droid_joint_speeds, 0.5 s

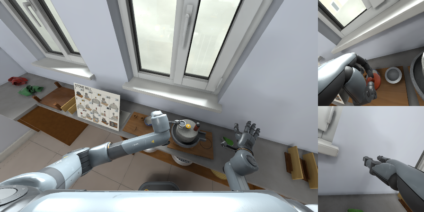R joints -39 12 3 114 -56 -29 97, 395 -455 191, 54 -20 -82, 50 -71 50, 47, tips 71 87 86, 34 146 93, 6 155 100, -22 148 93. L joints 27 24 -65 108 -5 -91 86, 486 2 189, 4 0 -100, -97 -22 -4, 2, tips 17 -32 107, 25 -55 109, 6 -45 64, -13 -42 57. Torso joints 773. Base. Head 0 50. Camera 127 0 783, 64 0 -77, 0 -100 0

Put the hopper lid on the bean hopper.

[0.00, 0.00, 0.00, 0.00, 0.00, 0.00, 0.00, 0.51, 0.000, 0.000, 0.000, 0.000, 0.000, 0.000, 0.000, 0.000, 0.000, 0.000, 0.000, 0.000, 0.30, -0.18, -0.07, 0.04, 0.26, 0.09, -0.42, 1.00, 0.000, 0.000, 0.000, 0.000, 0.000, 0.000, 0.000, 0.000, 0.000, 0.000, 0.000, 0.000, -0.001, 0.000, 0.000, 0.000, 0.00, 0.00]
